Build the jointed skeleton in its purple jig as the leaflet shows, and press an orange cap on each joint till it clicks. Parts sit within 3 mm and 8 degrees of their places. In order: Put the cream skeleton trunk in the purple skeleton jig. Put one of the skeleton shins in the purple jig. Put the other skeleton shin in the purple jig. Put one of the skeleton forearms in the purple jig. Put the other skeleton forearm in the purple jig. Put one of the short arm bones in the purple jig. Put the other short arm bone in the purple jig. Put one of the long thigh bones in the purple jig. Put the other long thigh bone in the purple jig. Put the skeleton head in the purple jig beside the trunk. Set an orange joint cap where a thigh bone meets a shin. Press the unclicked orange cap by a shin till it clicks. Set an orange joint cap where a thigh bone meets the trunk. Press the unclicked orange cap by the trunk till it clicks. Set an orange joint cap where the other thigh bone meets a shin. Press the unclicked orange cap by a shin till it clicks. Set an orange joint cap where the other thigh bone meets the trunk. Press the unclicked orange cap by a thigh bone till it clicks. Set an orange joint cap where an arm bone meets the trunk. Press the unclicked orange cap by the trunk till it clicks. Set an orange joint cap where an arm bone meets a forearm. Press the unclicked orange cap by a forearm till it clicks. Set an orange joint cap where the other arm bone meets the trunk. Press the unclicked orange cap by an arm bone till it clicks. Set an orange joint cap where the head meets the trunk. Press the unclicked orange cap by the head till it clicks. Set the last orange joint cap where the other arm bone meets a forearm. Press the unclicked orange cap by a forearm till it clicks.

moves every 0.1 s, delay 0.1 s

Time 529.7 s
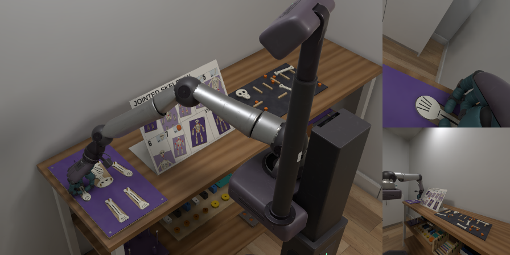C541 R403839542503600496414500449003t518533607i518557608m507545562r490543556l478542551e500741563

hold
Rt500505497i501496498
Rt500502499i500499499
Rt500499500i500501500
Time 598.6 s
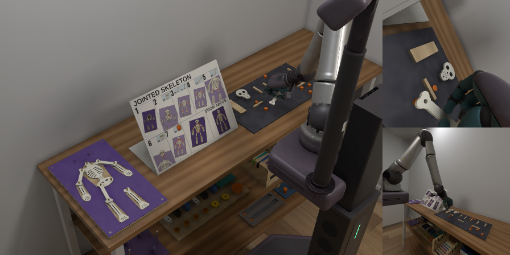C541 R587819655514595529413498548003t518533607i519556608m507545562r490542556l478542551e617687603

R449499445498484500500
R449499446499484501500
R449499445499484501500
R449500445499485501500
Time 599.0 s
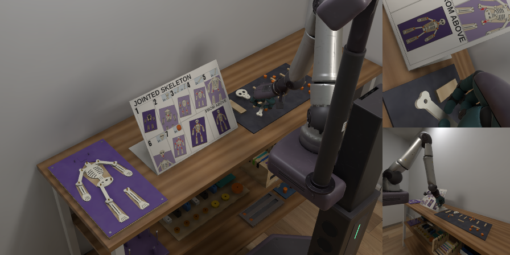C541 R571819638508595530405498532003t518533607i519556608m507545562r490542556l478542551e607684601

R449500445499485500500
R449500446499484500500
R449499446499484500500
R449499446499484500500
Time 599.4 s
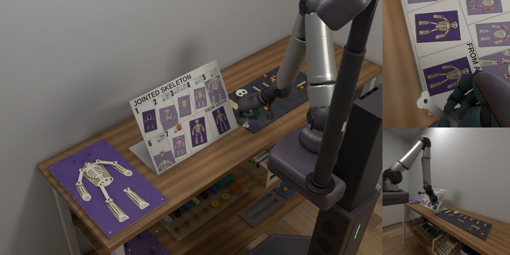C541 R554819620503595530401498516003t518533607i519556608m507545562r490542556l478542551e595683598

R449499446499484500500
R449499446499484500500
R449500446499484500500
R449500446499484500500
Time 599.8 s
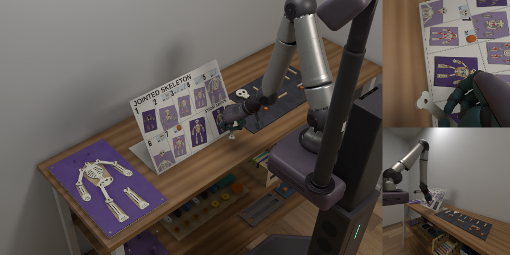C541 R537819603498596529400499498003t518533607i519556608m507545562r490542556l478542551e583683593

R449499445499485500500
R449499445499485500500e469505481
R449499445499484500500e470506481
R449499446499484500500
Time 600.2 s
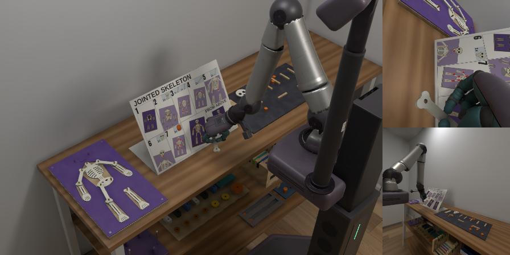C541 R519819586494596528402499481003t518533607i519556608m507545562r490542556l478542551e571684586

R449499446499484500500
R449499447499484500500
R449499447499484500500
R448499449499484500500
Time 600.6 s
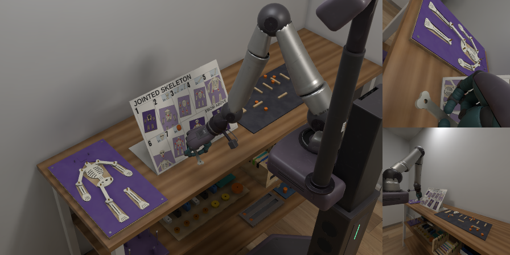C541 R502819568490596525407500464003t518533607i519556608m507545562r490542556l478542551e562686579

R446499450499484500500
R444499452499485500500
R442499455499485500500
R439499461499484500500
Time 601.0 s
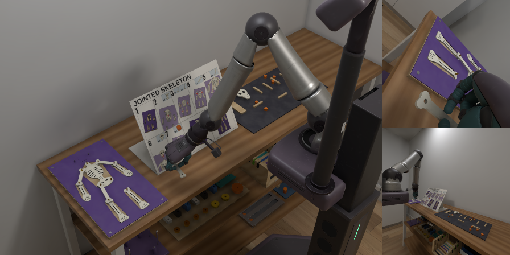C541 R485819552486596522415500448003t518533607i519556608m507545562r490542556l478542551e552691573

R436499467499484500500
R434499479499484500500
R432499493499485500500
R432500509499486500500
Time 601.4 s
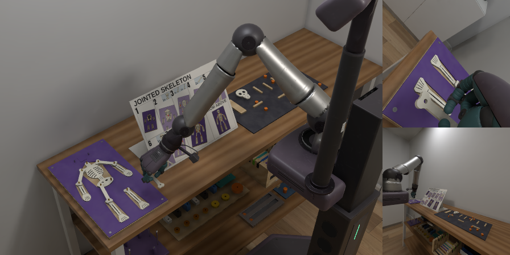C541 R464819540483597519425500433003t518533607i519556608m507545562r490542556l478542551e543701574

R434503523499487500500
R443510529499490500500
R455519528
R469524520500496501500
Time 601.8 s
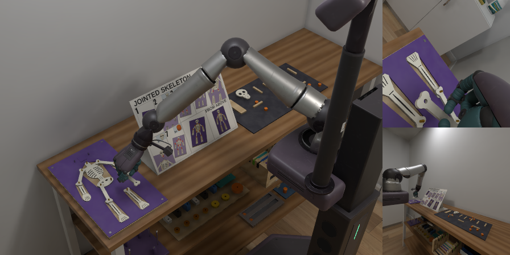C541 R442820544482597516436500423003t518533607i519556608m507545562r490542556l478542551e536720584

R483526512500498501500
R492520505
R498512502
R500505501
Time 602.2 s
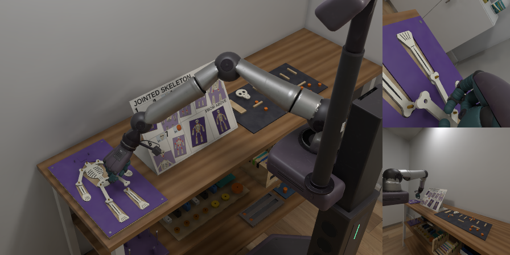C541 R434828550481597515439500421003t518533607i519556608m507545562r490542556l478542551e532734587

hold
hold
hold
hold
hold
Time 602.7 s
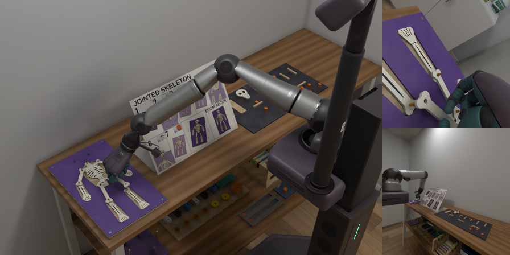C541 R433830550481597515439500421003t518533607i519556608m507545562r490542556l478542551e532735587

R502498500
R503498501
hold
hold
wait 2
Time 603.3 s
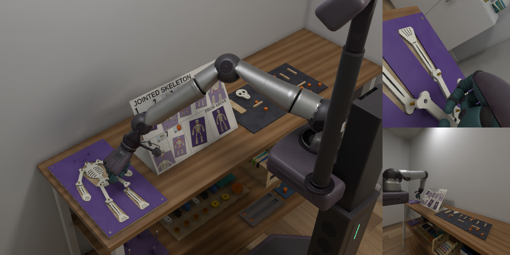C541 R434830550481597515439500421003t518533607i519556608m507545562r490542556l478542551e532735587

R502500499500500499500
R502501499501499499500
R501503499502499497500
R501505499502498497500
R501506499502499496500
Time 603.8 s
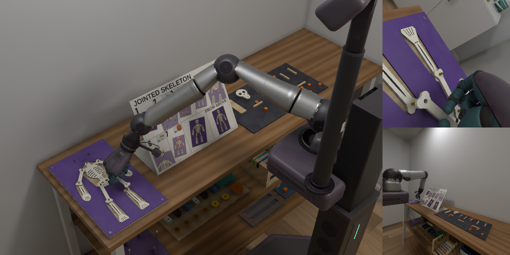C541 R434831550483597516440502420003t518533607i519556608m507545562r490542556l478542551e531735586

R502506499
R501505499501499498500
R501504500
R501502500
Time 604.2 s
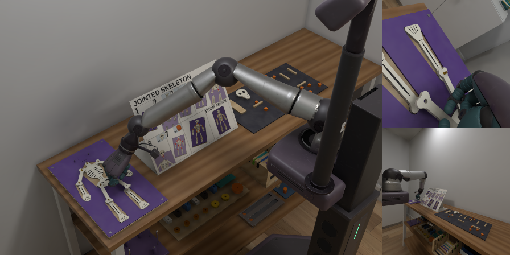C541 R434833550486597517441505420003t518533607i519556608m507545562r490542556l478542551e530737584

hold
hold
R502501500500500501500
R501504500
R501507500
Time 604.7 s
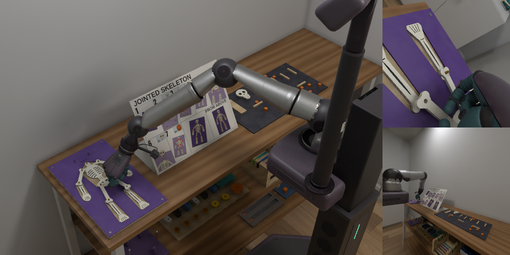C541 R434834550485597517441505419003t518533607i519556608m507545562r490542556l478542551e530738584

R501508500
R501507499
R502505499
hold
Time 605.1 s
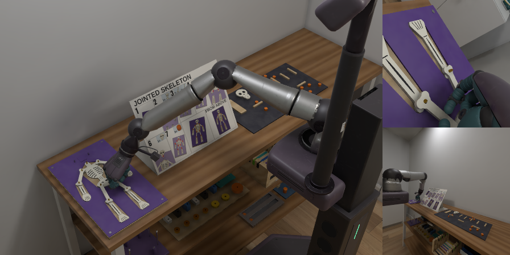C541 R434836550485597517441505419003t518533607i519556608m507545562r490542556l478542551e529739584

R502501500
hold
hold
hold
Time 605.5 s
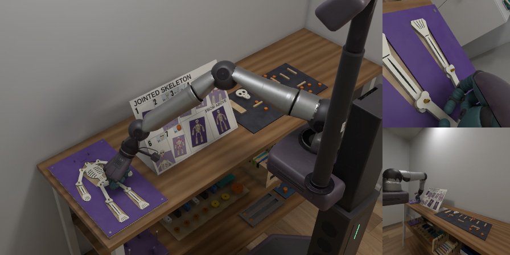C541 R434837550485597517441505419003t518533607i519556608m507545562r490542556l478542551e529740584

Rt500503498i501496498
Rt500501499i500499499
R501498500t500499500i500501500
Rt500496500i499503500
Rt500494500i499505500
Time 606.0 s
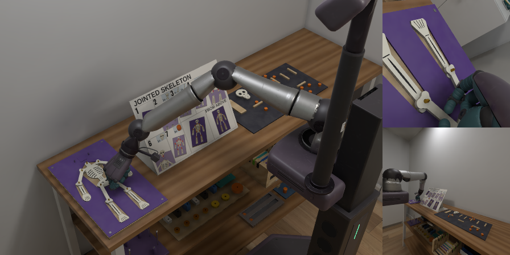C541 R434837550485597517441505419003t518533607i519556608m507545562r490542556l478542551e529740584

Rt500497500i499507500m500499505r500500503l501498502
Rt500500499m500498507r500499504l500499503
Rm499499508r500500505l501498505
Rm499500506r500499504l500499503
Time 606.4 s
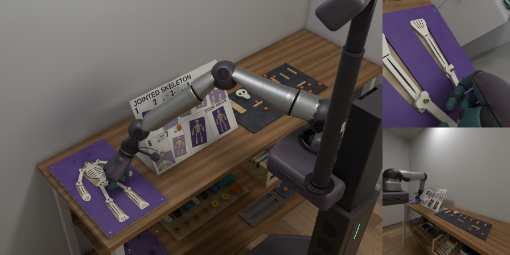C541 R434837550485597517441505419010t517529607i518563608m507544567r490542559l478541553e529740584

Rt500501500m500500505r500500503
Rm500500502r500500502l500500502
Rm500500502r500500502
R502497500r500500502
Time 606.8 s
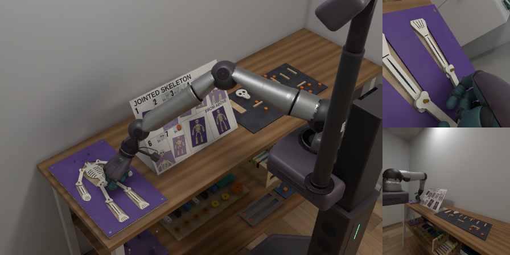C541 R434837550485597517441505419009t518530606i518564608m506543573r490542563l478540557e529740584

R502490500l500500502
R502480499500501500500r500499501
R507466496500504500500r500499501
R513456491500507500500l501500501
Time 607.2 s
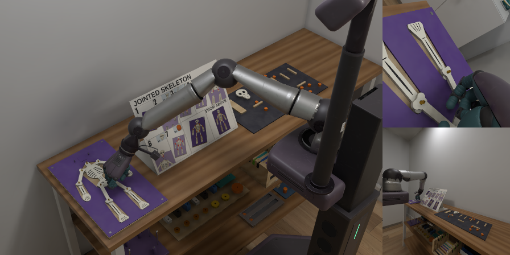C541 R434834550485597517441505420009t518530606i518564608m506543574r490541565l478540559e530738584

R525456482499513499500
R535464475498518498500r500500501
R542477471497522498500
R546488473497525498500
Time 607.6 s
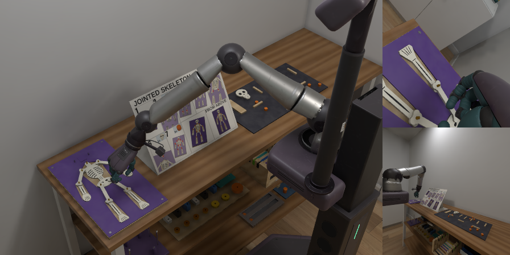C541 R442821544489598518430505429009t518530606i518564608m506543574r490541566l479539560e533721580

R549494481497526498500
R551497490497526498500
R552497502497526499500
R552498512497526499500
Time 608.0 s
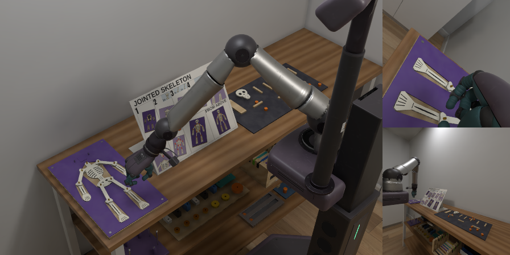C541 R458819537496599516413504451009t518530606i518564608m506543574r490541566l479539560e539703563

R550498520497526499500
R549498525497525499500
R547498529497525500500
R546499532497525500500
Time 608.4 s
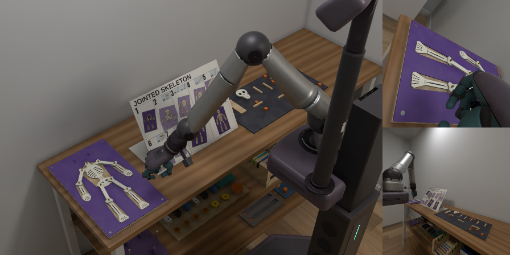C541 R474819543501599512403503478009t518530606i518564608m506543574r490541566l479539560e545693551

R545499534497526500500
R544499535497526500500
R543499536497525500500
R542499537497525500500
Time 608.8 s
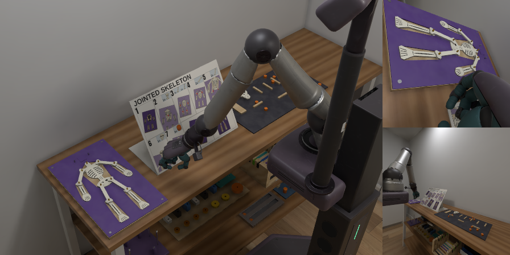C541 R488819554503600508400503506009t518530606i518564608m506543574r490541566l479539560e551688546

R541499538497525501500e510492503
R540499538497526501500e509493505
R541500539497526501500e508494507
R541500539497526502500
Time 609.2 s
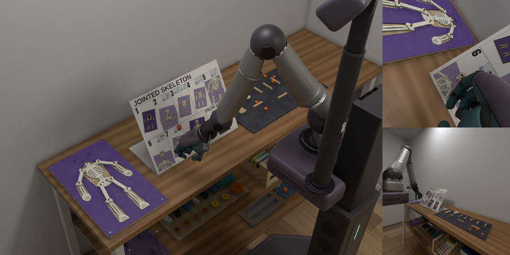C541 R501819566504600503406503534009t518530606i518564608m506543574r490541566l479539560e554685546

R541500539498525502500
R541499539498525502500
R540499539498525502500
R541499539498525502500
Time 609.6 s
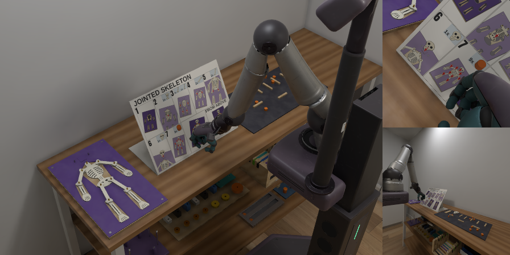C541 R513819579502600499419502559009t518530606i518564608m506543574r490541566l479539560e557683550

R541500539498525503500
R541500539498525503500
R541500538498526503500
R541499538498526503500
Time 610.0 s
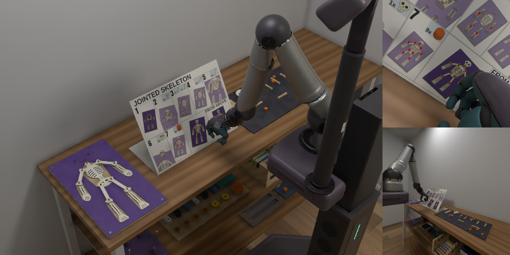C541 R526819591498600496438502579009t518530606i518564608m506543574r490541566l479539560e559682556

R541499538499526503500
R541499538499525503500
R541500538499525503500
R541500539500525503500
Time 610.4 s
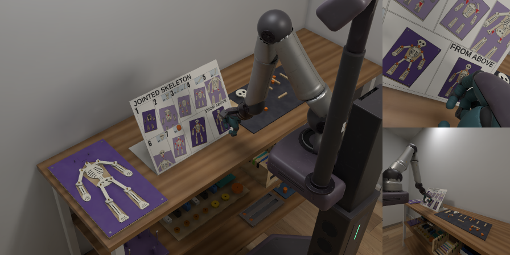C541 R538819603493600495463502593009t518530606i518564608m506543574r490541566l479539560e561682562

R540500539500525503500
R539501540500526503500
R537501541500526504500
R535502543501526504500
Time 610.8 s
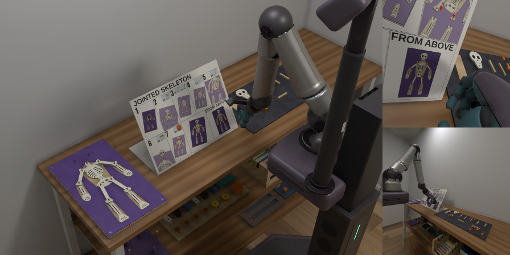C541 R551819616488599497491502600009t518530606i518564608m506543574r490541566l479539560e562683569

R533502544501525504500
R531503545501525503500
R527503547501525503500
R524504548502526503500
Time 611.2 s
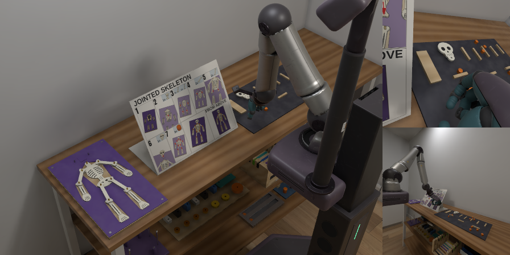C541 R560820631484599502519501598009t518530606i518564608m506543574r490541566l479539560e563685577

R519505550502526503500
R516506551502526503500
R511507552502525503500
R506508552502525502500
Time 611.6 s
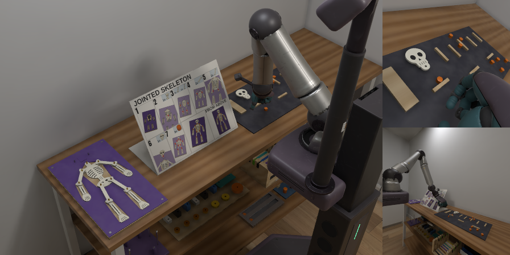C541 R566822647482598508546501589009t518530606i518564608m506543574r490541566l479539560e557691581

R499508553503525502500
R491507554504523502500e423599468
R485506552504519502500e442596477
R484507548503514501500e464581491
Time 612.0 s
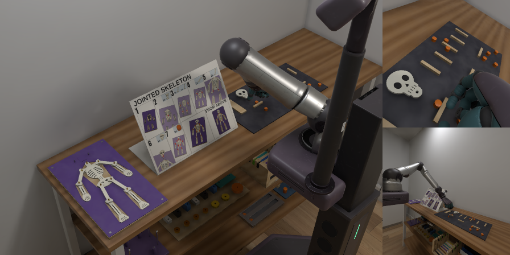C541 R566825665483597515569501573009t518530606i518564608m506543574r490541566l479539560e535713575

R487507538502509501500e481558500
R490506529501505500500
R494504517
hold
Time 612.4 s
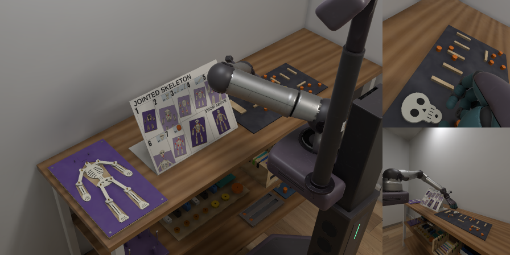C541 R561828677484597519576500565009t518530606i518564608m506543574r490541566l479539560e526735573

hold
hold
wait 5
R501501500t499490500i499509499
R502502501
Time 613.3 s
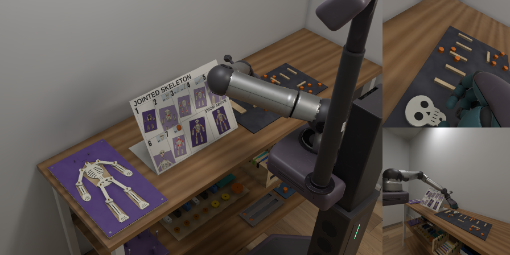C541 R561828678484597519576500565009t518530606i518564608m506543574r490541566l479539560e526738574

R502504503
R502506504
R502508505
R503510506
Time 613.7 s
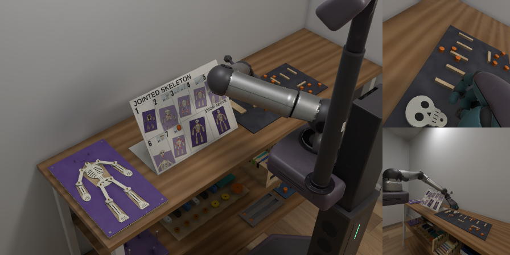C541 R561829679484597519576500565023t517520606i517573607m506544574r490541566l479539560e526738575

R503513507
R503516507
R503518505
R502518503
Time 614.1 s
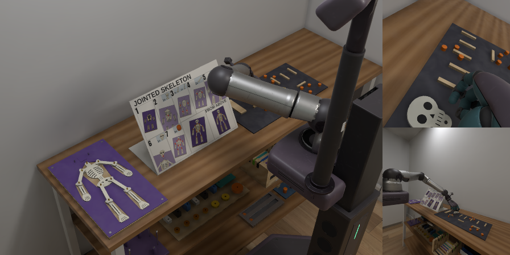C541 R562833681484597519576500565023t517520606i517573607m506544574r490541566l479539560e526741578

R502516501
R501511500
R501506500
R501503500
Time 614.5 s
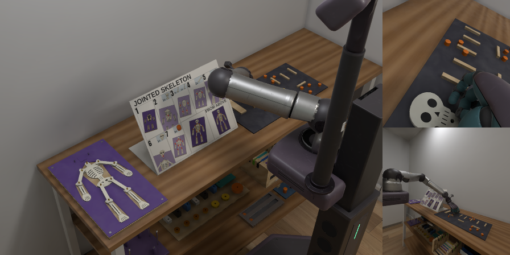C541 R562838682484597519576500565023t517520606i517573607m506544574r490541566l479539560e527745580

hold
hold
hold
Rt500505500i500495500
hold
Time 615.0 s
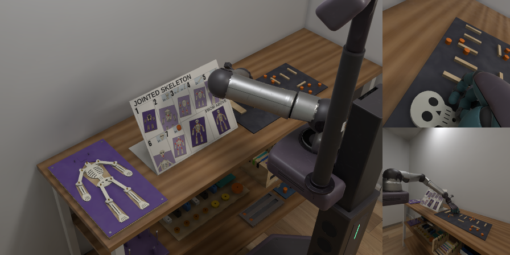C541 R562839682484597519576500565023t517520606i517573607m506544574r490541566l479539560e527745580

hold
Rt500502500i500495500
Rt500502500
Ri501495500
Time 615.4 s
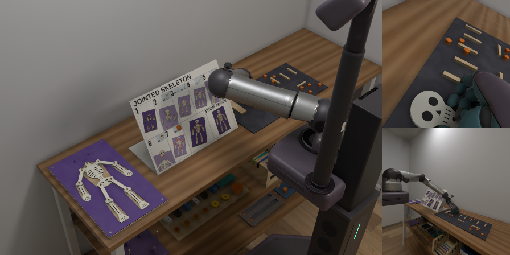C541 R562839682484597519576500565016t517525606i517568607m506544574r490541566l479539560e527745580

Rt500499499i500499499
Rt500502499i500497499m500500498r500500498l500500498
R501499500m500500497r500500497
R501494500t501504499i501496499m500500497l500500497
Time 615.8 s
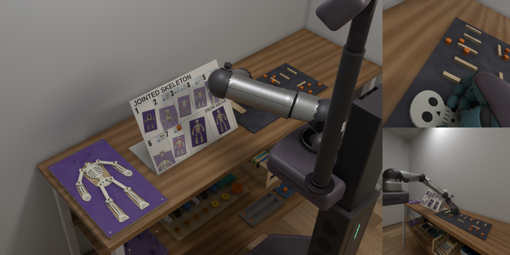C541 R562839682484597519576500565015t517525606i517566607m506544574r490541566l479540559e527745580

R502488499499500500500t501504498i501495498m500500497r500500497
R502478497t500502499i500496499m500500497r500500497l501500498
R504470493498500499500i500497499m500500497r500500497l500500498
R508464482497500498500r500501498l500501498
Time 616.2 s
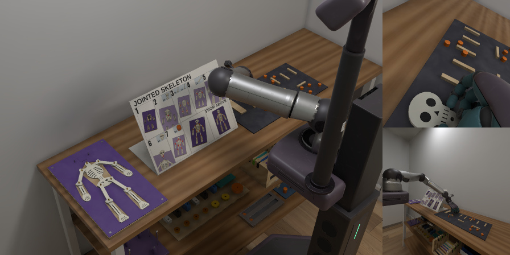C541 R562836682484597518576500565014t518526606i517566608m506544570r490540562l479540556e527743579

R514464469495500496500e497473475
R519469456494500495500e496473468
R523476446493500494500i501496498
R524482439493501494500t500502499m500500499
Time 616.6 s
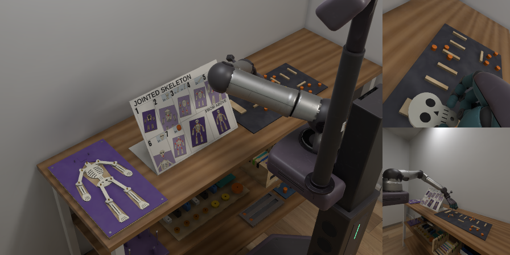C541 R565825674488598514576500565014t517526607i517566608m506544568r490541560l479541554e526734573

R523487435492501494500i501495498r499501499l500500499
R519490435492501494500t500503498m500501498r499501498l500500498
R515493437493500494500t500504498i501494498m500501497r500501497l500501498
R509495444494500495500i501494497l500501498e498496454
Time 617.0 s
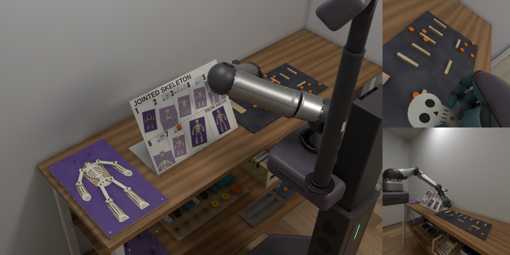C541 R573821653494600506577501564014t517526607i518566608m506544567r490542559l478541554e526726559

R505497452495500496500m500500498r500501498
R502498464m500500498
R501499475t500503498i501495498
R501499485t499501499i500497499m500500501r500500501
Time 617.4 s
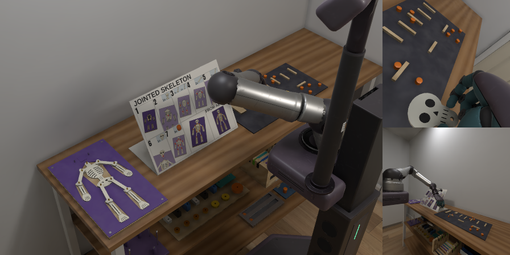C541 R575819637499600501577500564014t517526607i517566608m506545564r490543557l478542552e525725545

R501499493499500500500m500500503r500499502l501499502
Rm500499504
Rr500499502l501499502
R501500500
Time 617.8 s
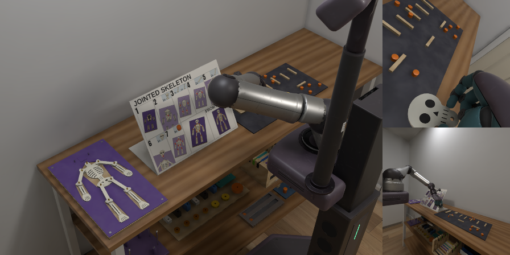C541 R575819633499600500577501564014t517526607i517566608m506544566r490542558l479541553e526724542

hold
hold
B500501500
B500504500
B500510500
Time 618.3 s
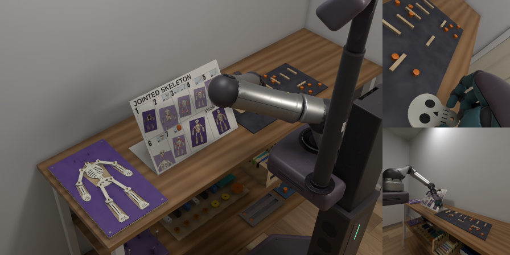C541 R574819633499600499577501564014t517526607i517566608m506544567r490542559l479540554e525724542

B500518500
B500526500
B500533500
B500540500
